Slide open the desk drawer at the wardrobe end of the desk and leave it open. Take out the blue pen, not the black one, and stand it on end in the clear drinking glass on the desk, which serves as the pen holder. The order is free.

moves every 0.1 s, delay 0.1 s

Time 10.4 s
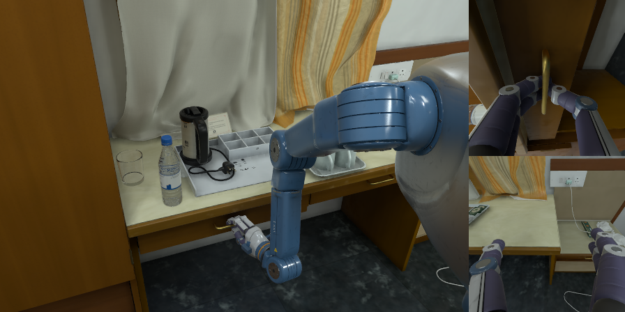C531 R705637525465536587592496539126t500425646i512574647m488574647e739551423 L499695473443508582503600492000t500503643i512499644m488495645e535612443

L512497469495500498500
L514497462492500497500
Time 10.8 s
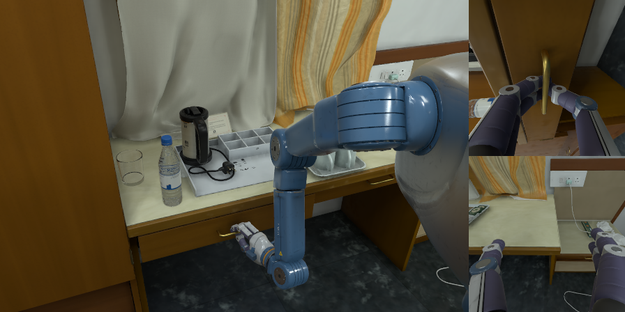C531 R705637525465536587592496539126t500425646i512574647m488574647e739551423 L503695463444516581506599485000t500503643i512499644m488496645e535612443

L517497453486502494500t500482489i500513494m500513494
L517497454485501494500
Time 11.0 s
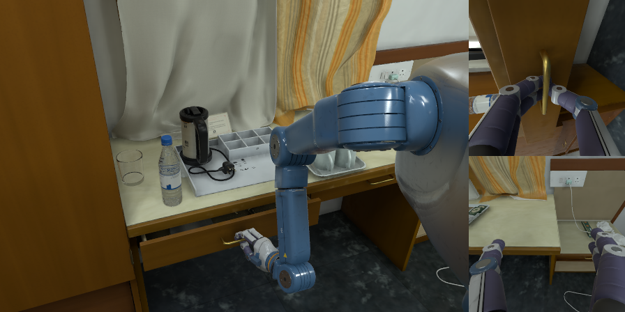C531 R705637525465536587592496539126t500425646i512574647m488574647e739551423 L506696454446526580510596475000t500503643i512499644m488496645e535610444

L517497455485501494500
L517497455485501493500i500513493
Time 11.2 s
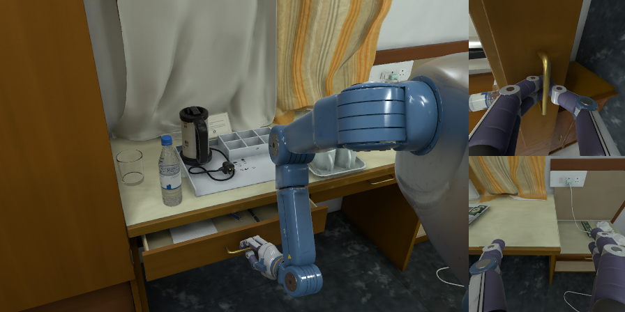C531 R705637525465536587592496539126t500425646i512574647m488574647e739551423 L509696445448537577514593465000t500503643i512499645m488496645e535610445

L517497454486502493500
L517497455487502494500t500481488
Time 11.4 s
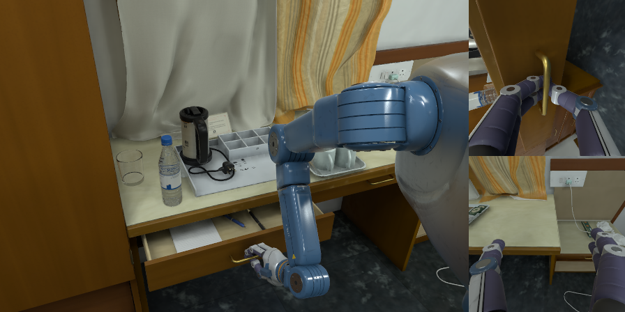C531 R705637525465536587592496539126t500425646i512574647m488574647e739551423 L513696437451547573518588455000t500503643i512499645m488496645e534609445

L516497458489501495500t500481489m500515493
L514497464491500496500t500482489m500515492
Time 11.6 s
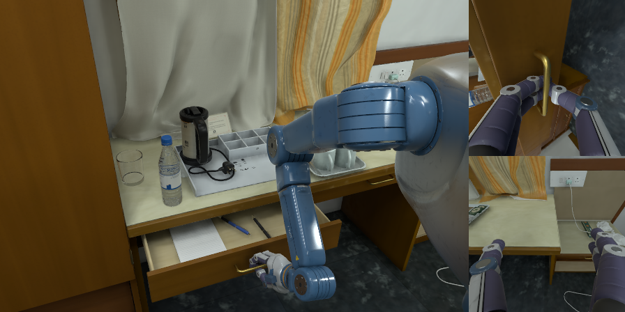C531 R705637525465536587592496539126t500425646i512574647m488574647e739551423 L516696428454556569521582447000t500503643i512499645m488497645e534610444

L510497471494500497500
L507497479t500481489i500513493
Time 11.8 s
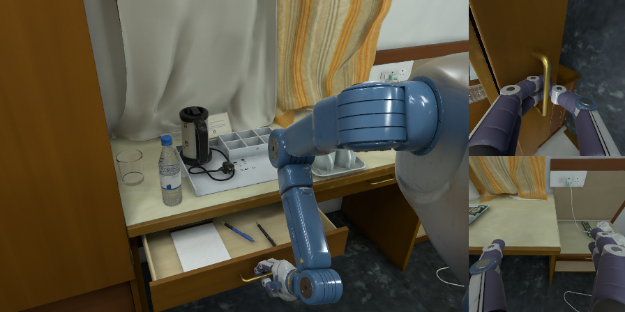C531 R705637525465536587592496539126t500425646i512574647m488574647e739551423 L519696421456562565523578441000t500503643i512499645m488497645e535612443

L504497487499500500500
L502497494499500500500
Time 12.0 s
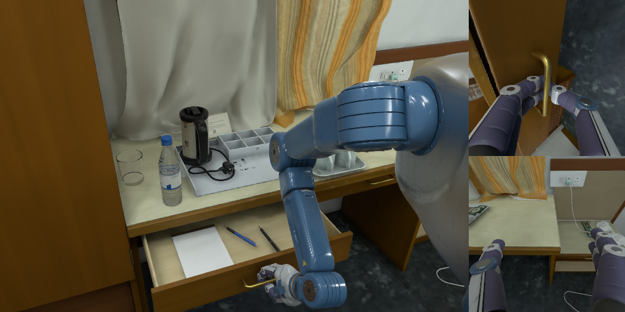C531 R705637525465536587592496539126t500425646i512574647m488574647e739551423 L520696417457564564524576440000t500503643i512499645m488498645e535614442

Lt500481488
hold
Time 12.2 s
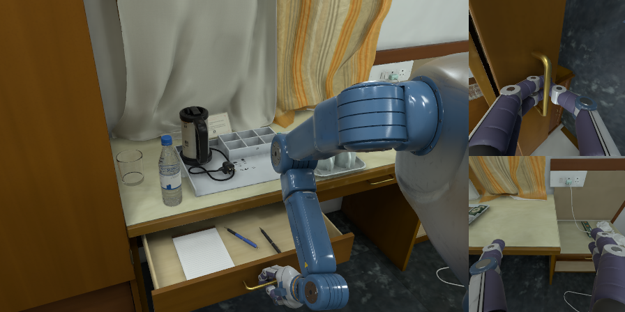C531 R705637525465536587592496539126t500425646i512574647m488574647e739551423 L521696416457564563524576439000t500503643i512499645m488498645e536614441

L501499499
hold
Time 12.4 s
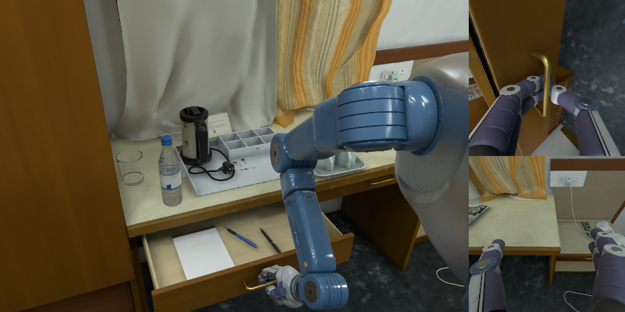C531 R705637525465536587592496539126t500425646i512574647m488574647e739551423 L521696416457565563524575439000t500503643i512499645m488498645e536614442

hold
Lt500482490
L501499499
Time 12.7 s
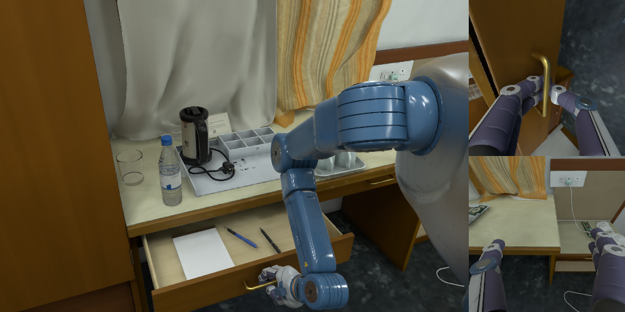C531 R705637525465536587592496539126t500425646i512574647m488574647e739551423 L521696416457565563524575439000t500503643i512499645m488498645e536614442

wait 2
Lt500483490
Lt500485490i500511493m500512493
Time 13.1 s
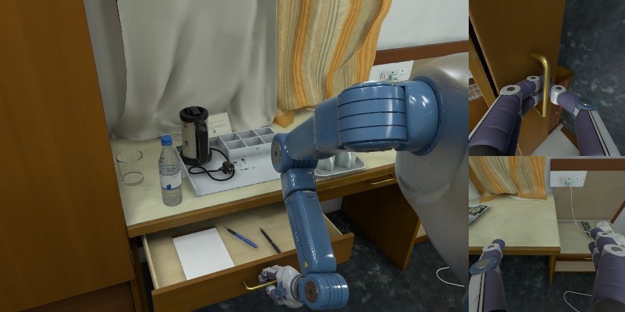C531 R705637525465536587592496539126t500425646i512574647m488574647e739551423 L521696416457565563524575439000t500503643i512499645m488498645e536614442

L500498498t500495497i500502498m500504498
L500497497t500506501i500493501m500495501
L501496496t500518502i500484502m500485502
